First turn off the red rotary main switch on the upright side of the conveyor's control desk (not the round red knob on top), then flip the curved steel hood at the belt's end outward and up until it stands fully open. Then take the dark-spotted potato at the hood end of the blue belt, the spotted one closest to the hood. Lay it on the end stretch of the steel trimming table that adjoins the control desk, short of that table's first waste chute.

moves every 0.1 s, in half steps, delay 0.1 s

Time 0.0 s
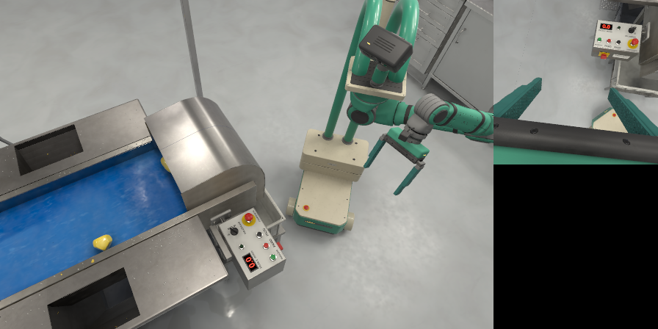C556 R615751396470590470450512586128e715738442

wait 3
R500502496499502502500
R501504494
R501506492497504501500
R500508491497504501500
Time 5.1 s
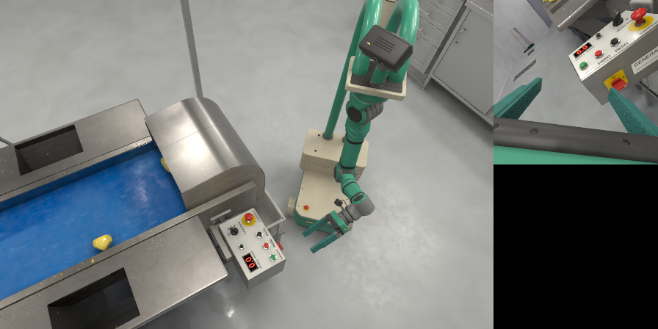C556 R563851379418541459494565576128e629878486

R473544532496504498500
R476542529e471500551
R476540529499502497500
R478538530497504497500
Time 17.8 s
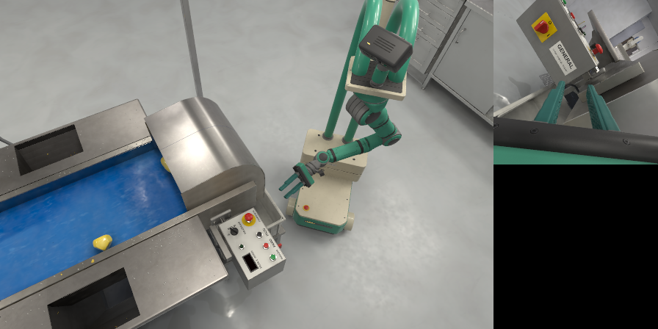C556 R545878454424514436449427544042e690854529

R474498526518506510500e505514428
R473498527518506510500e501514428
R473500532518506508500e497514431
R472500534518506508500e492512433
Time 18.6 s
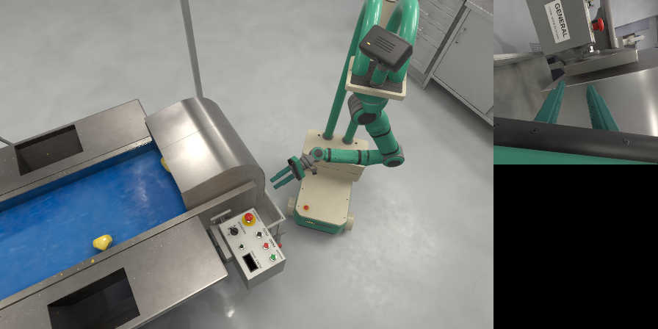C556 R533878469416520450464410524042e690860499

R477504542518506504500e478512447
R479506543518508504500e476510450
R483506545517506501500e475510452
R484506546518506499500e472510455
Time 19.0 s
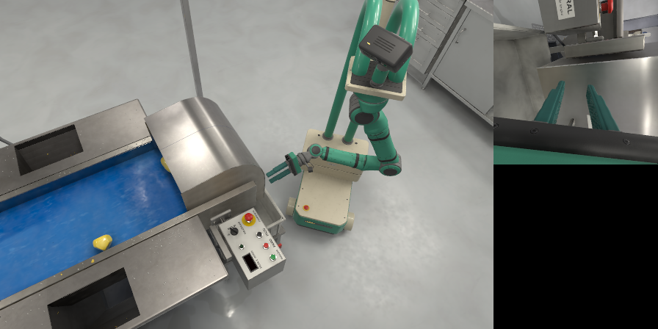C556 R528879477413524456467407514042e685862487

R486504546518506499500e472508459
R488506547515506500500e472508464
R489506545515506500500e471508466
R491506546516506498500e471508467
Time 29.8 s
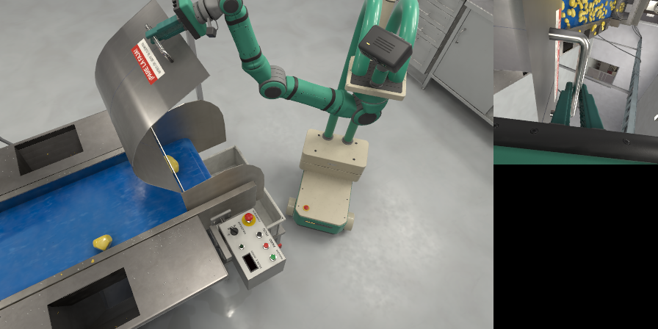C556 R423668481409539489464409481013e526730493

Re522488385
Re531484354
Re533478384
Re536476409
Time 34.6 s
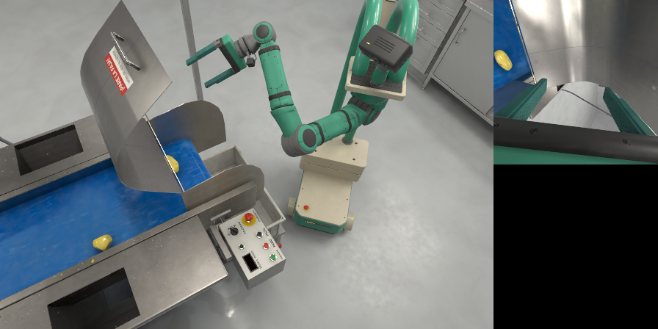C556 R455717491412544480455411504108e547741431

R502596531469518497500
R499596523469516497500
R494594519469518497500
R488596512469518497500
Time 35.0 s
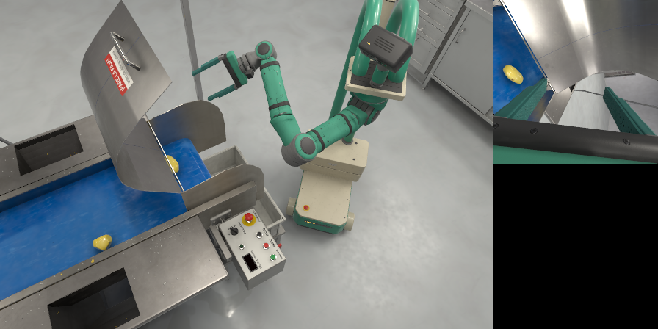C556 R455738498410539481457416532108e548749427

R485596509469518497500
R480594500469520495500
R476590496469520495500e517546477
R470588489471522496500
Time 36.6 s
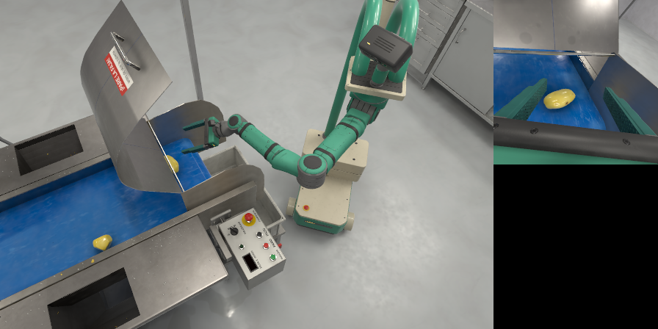C556 R427809486411546508501485599108e559762414

R471552485474524491500
R474552489476524490500
R477552488476526490500
R478550490476526490500
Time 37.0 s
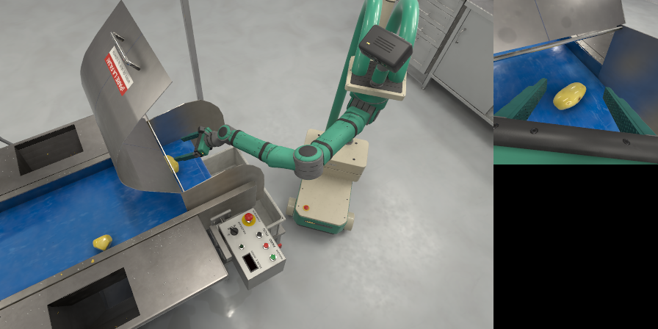C556 R421821483417554515520504598108e555753419

R480546491476524490500
R484540493478520490500e464454556
R487532494482518492500e470470548
R491524496485512494500e478480536
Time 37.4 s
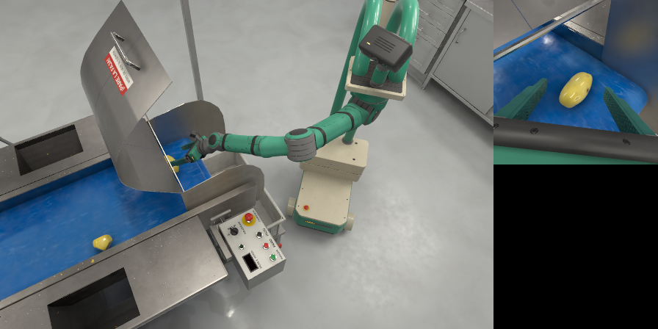C556 R416832481424563519538519590108e547742430

R495516498491508496500
hold
R500502500498500499500
hold
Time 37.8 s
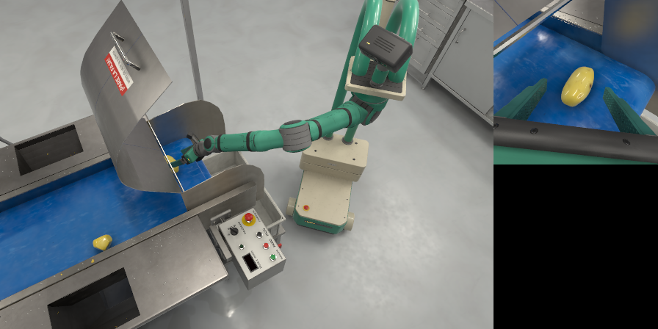C556 R414835480428566520545524586108e544739436

hold
R489516506500500500496e492526499
R474534510e482552501
R463546510e471558516
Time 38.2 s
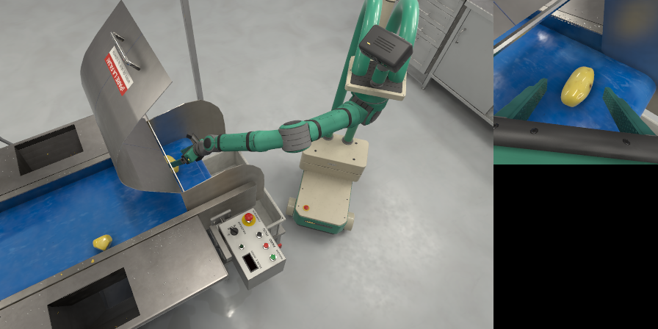C556 R413837481428566519545525586104e543741436

R458548510
R459548513
R466540509e476550525
R473528506e486546511
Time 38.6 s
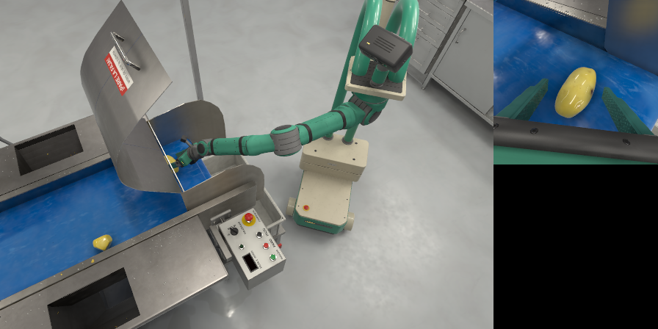C556 R405848484428567519545524586104e536753442

R481518503e491536505
R491508500
R496502500
hold
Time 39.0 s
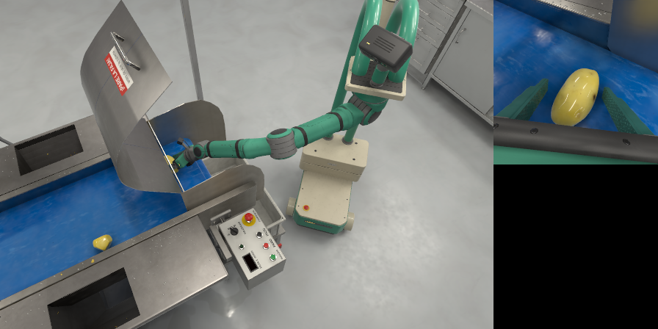C556 R401852485428567519545524586104e534760444

R500500500500500500460
R500498500500500500460
R500498500500500500460
R500500500500500500490
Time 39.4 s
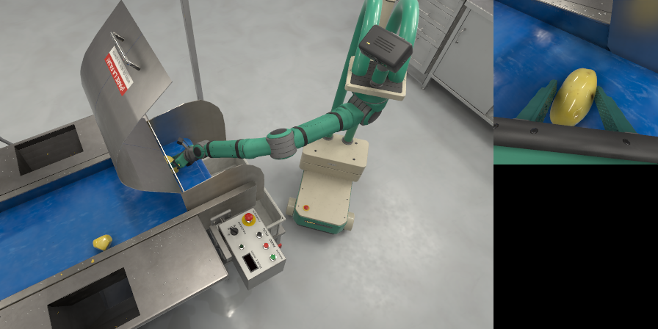C556 R401852485428566519545525586071e534760444

R502502501500502500490
R502502501500500500490
R503498499502500501490
R510476498501500498500
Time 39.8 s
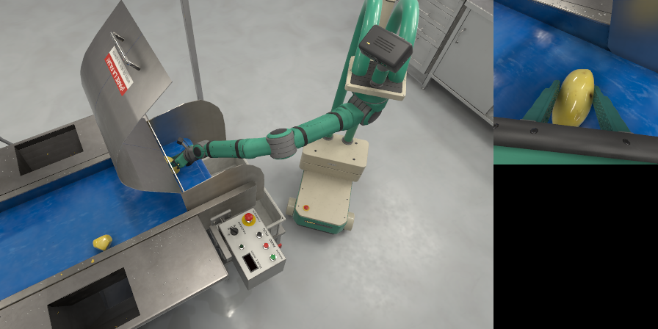C556 R400852485428566519545525586061e533760444

R518450495501498498500
R538428488502496496500
R558422482500494496500e540414467
R573424477499492493500e552422455
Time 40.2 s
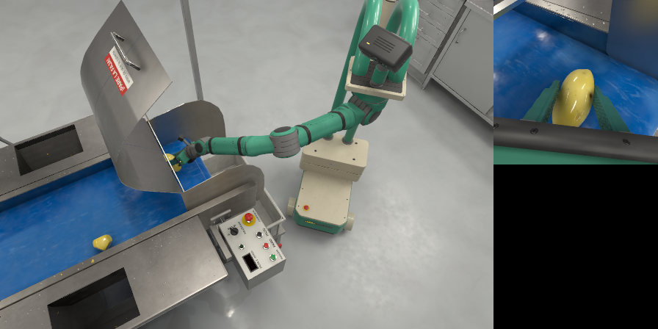C556 R405843483428567518544524587061e537752440

R582434477500490491500e561442446
R583442475501492494500e564458443
R578450477501492494500e561470446
R566462479501492494500e551484454
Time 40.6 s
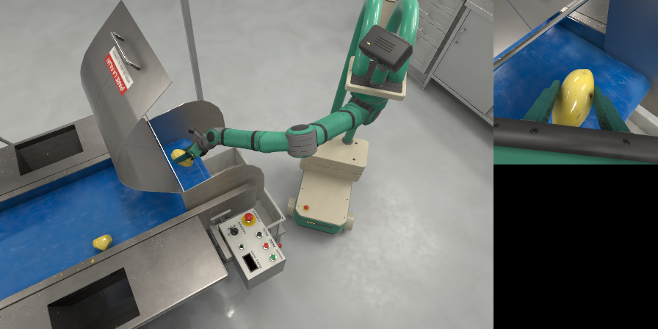C556 R422828478430571513539523589061e550738429

R549472487500496496500e539496465
R526484492501498498500e522502479
R508494497
hold
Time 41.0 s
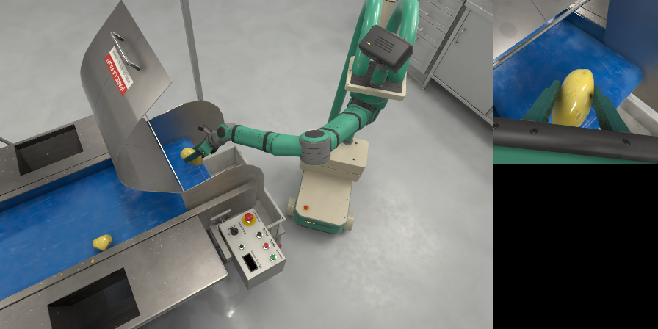C556 R433822475432573510536521591061e559736421

hold
R500472485501494503500e512496492
R502442466501486507500e526502476
R506426450500480509500e537512466
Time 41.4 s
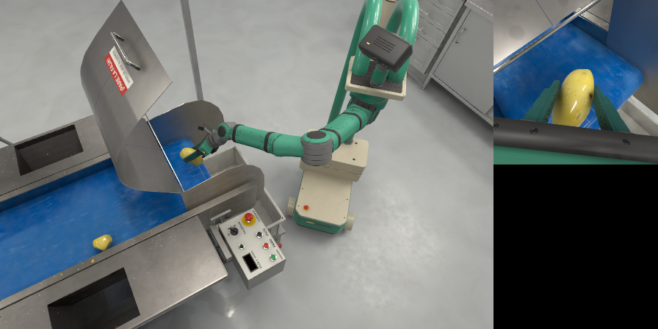C556 R433818472431572508533521592061e560736420

R509420440500476511500e539508467
R512416433500472511500e538508469
R515420430500470511500e536506472
R517428422500470511500e536496478
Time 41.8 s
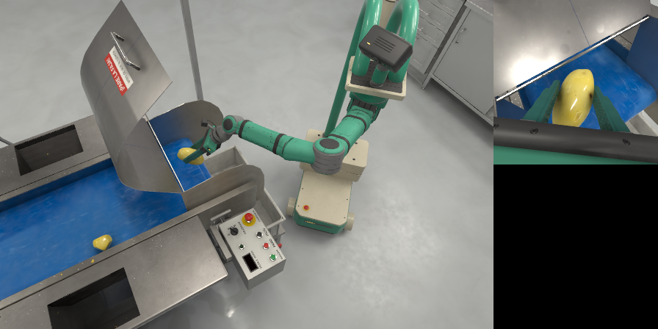C556 R435802461426567496516523596061e568737413

R518432418500470511500e532510477
R520442410500468511500e529510478
R520452404500466509500
R519462401499468506500
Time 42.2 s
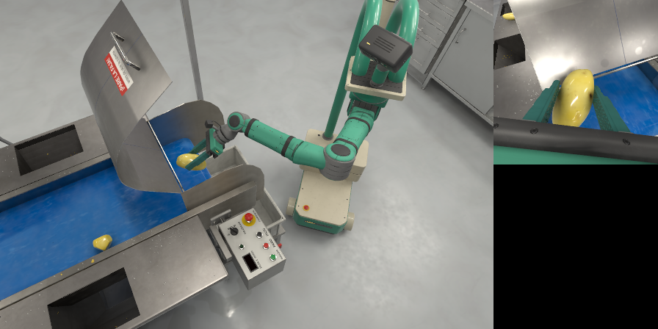C556 R440786440424560476487522597061e576739408

R516476398500470504500
R513492395501470503500
R508504397499472502500
R501516398500476500500e500510496
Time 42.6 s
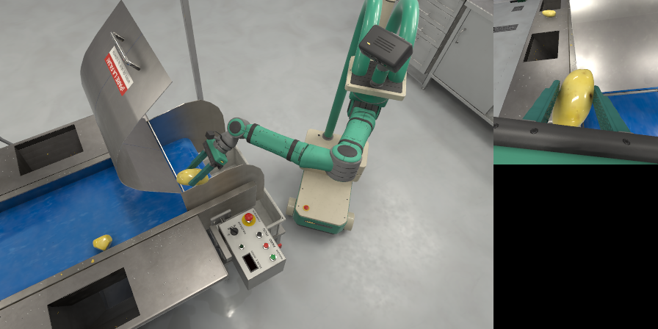C556 R443782417430559459465521591061e581737406

R496526400501480498500e495514498
R490536404501482498500e487524499
R485546408499486497500e483532499
R482552416499488497500e478536501
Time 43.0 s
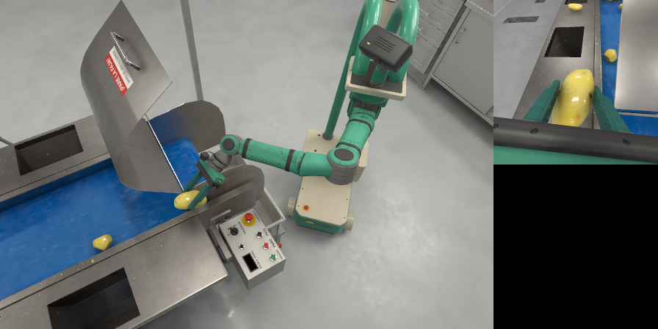C556 R442788397437560451453521586061e580741405

R479556423502490496500e472540505
R475562428500492496500e468544508
R473568432500494496500e465546511
R471572437500496496500e463548514
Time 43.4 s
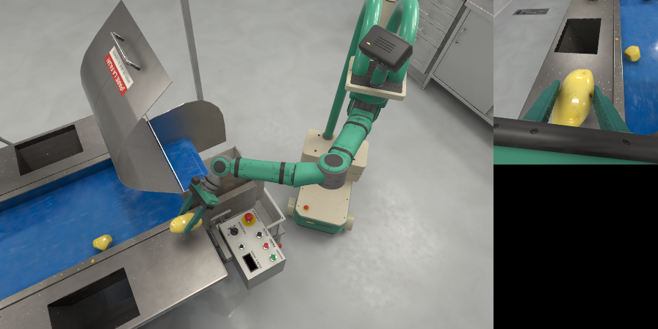C556 R436803377444562446446522581061e574750406

R471574441501498494500e460552517
R471578450e458554521
R473578458502500496500e461552524
R479570469e466546522
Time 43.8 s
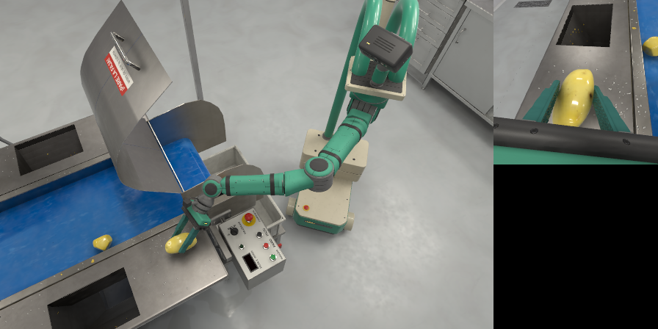C556 R431818365447565445446524580061e565762410

R485558480499500497500
R490544489
R493534497
R496526498500502500500
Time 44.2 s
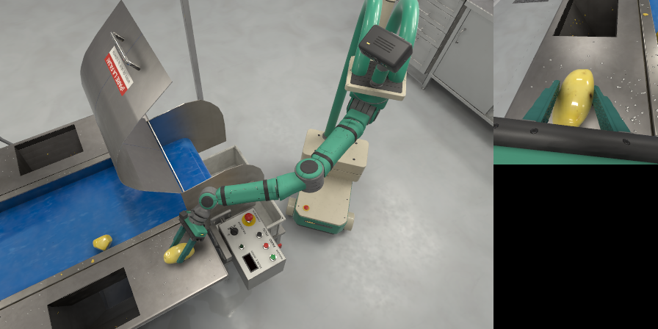C556 R427832360449566445446525580061e559770414

R497520501
R499510502
hold
hold
R500498500500500500500
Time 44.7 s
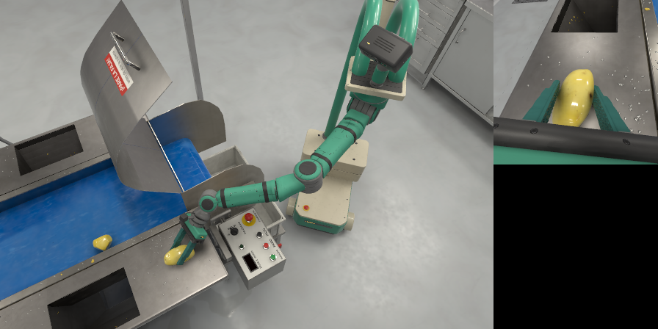C556 R427836359449566445447525581061e558773415

hold
hold
hold
R500500500500500500537
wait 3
R505494504
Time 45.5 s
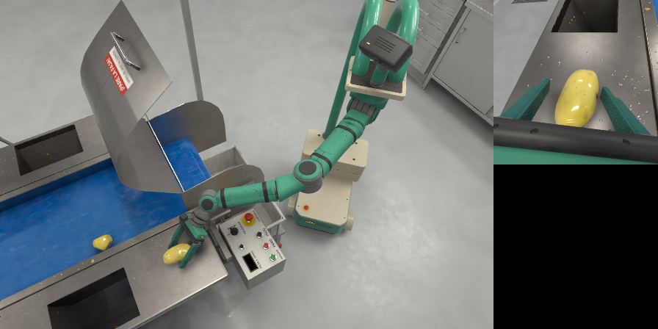C556 R427836359449566445447525581098e558773415

R513480515
R524462526
R536446533
R543432536
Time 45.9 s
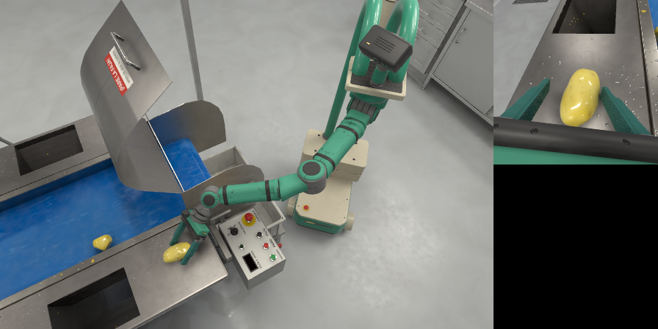C556 R430831363449566445446525581098e562770412

R546428533
R544432530e545444478
R540442524e538450484
R531454518e529464489
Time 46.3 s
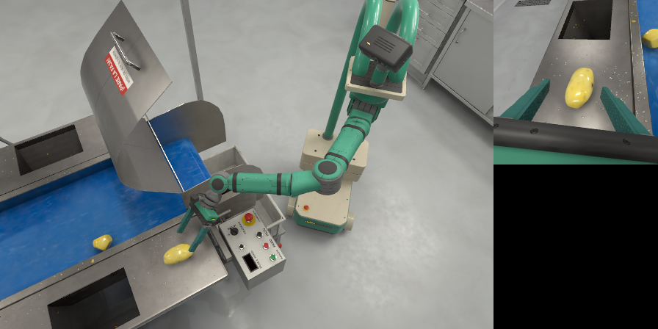C556 R440816370448566445446525581098e572758405

R521466511e520476494
R514480508e512484497
hold
R501496498
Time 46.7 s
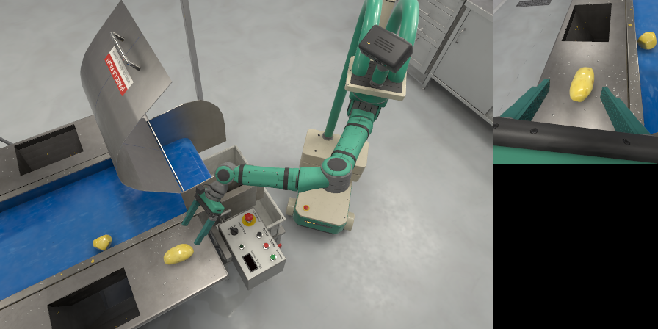C556 R445808374448566445447525581098e577752403

hold
R500500500
hold
hold
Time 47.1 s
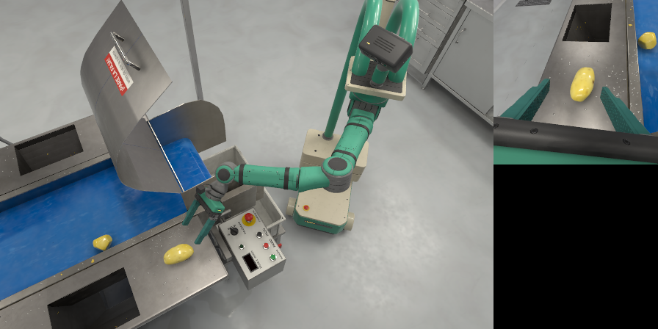C556 R445808373449566446447525581098e577752403

hold
hold
hold
hold
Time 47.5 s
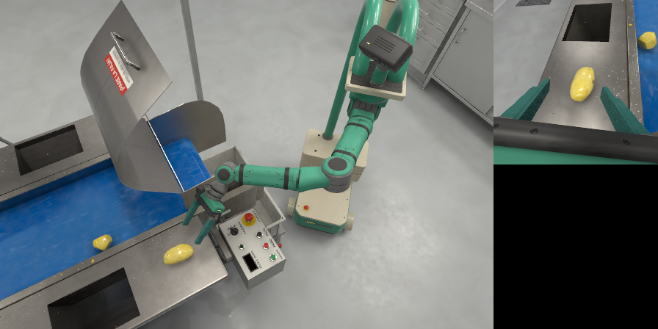C556 R445808373449566446447525581098e577752403

hold
hold
hold
hold
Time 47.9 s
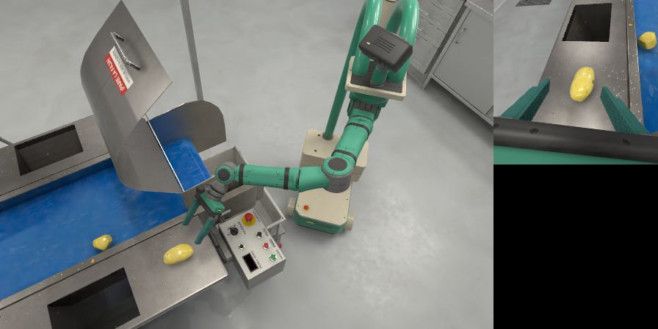C556 R445808373449566446447525581098e577752403

done
